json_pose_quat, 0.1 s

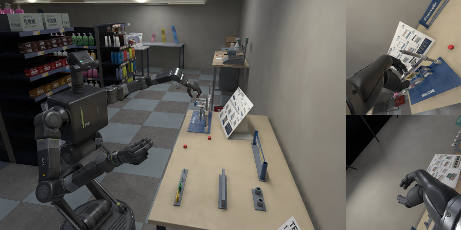R 573 -186 350, 57 72 40, 69 -68 24, 25, tips 15 27 124, 24 67 125, 7 67 125, -10 40 66, -22 39 59. L 454 639 273, -2 44 -90, -95 -28 -12, 26, tips 15 -27 125, 24 -67 126, 7 -67 125, -10 -40 66, -21 -39 60. Base. Camera 1026 -887 827, -40 82 -40, 90 44 1
{"right": {"position": [0.573, -0.186, 0.350], "rotation": [0.261, -0.455, -0.302, -0.796], "gripper": 0.025, "thumb": [0.015, 0.027, 0.124], "index": [0.024, 0.067, 0.125], "middle": [0.007, 0.067, 0.125], "ring": [-0.010, 0.040, 0.066], "little": [-0.022, 0.039, 0.059]}, "left": {"position": [0.454, 0.639, 0.273], "rotation": [0.179, -0.789, 0.571, 0.139], "gripper": 0.026, "thumb": [0.015, -0.027, 0.125], "index": [0.024, -0.067, 0.126], "middle": [0.007, -0.067, 0.125], "ring": [-0.010, -0.040, 0.066], "little": [-0.021, -0.039, 0.060]}, "base": [0.000, 0.000, 0.000]}

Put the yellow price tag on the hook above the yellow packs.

{"right": {"position": [0.582, -0.174, 0.349], "rotation": [0.280, -0.404, -0.374, -0.787], "gripper": 0.026, "thumb": [0.015, 0.026, 0.124], "little": [-0.021, 0.040, 0.059]}, "left": {"index": [0.024, -0.068, 0.126], "little": [-0.021, -0.040, 0.059]}}
